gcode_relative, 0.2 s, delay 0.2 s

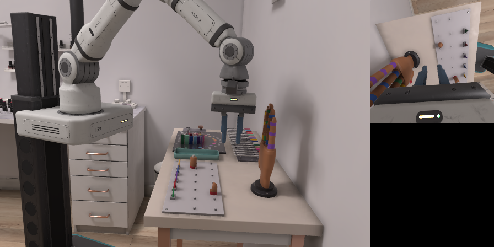R 661 -101 143, 0 1 -100, -96 -28 0, 26. Base. Camera 872 -884 361, -39 89 -22, 91 41 3

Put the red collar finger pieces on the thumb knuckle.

G91 G1 X-7.5 Y-15.9 Z-28.3 A0.0 B0.1 C-0.6 S25.9
